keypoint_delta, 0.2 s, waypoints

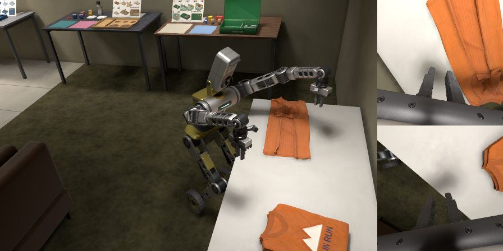R 162 1081 1260, 0 100 0, 62 0 -78, 22. L 681 1082 1684, 0 100 0, -63 0 78, 22. Base. Camera 2133, -5 57 82, 100 9 0

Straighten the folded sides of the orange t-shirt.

R500500500501500500501500500 L500500501 B500500567
